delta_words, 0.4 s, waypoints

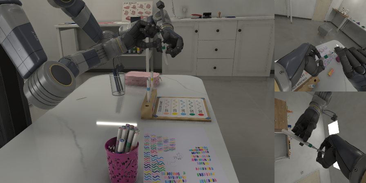R 85 87 814, 90 3 -44, 35 -66 67, 1, tips 17 34 107, 19 56 108, 6 45 63, -10 43 56, -22 42 51. L 95 152 853, -51 53 -68, -84 -11 54, 1, tips 18 -34 107, 19 -55 109, 7 -45 62, -10 -43 56, -22 -42 51. Base. Camera 404, -1 33 95, 100 3 0

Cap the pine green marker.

R right 2 down 5 away 3 close 1t501506497i501494497m500500500r500500500l500500500 L left 1 up 5 near 3 close 1t500494497i501507496m500500500r500500500l500500500
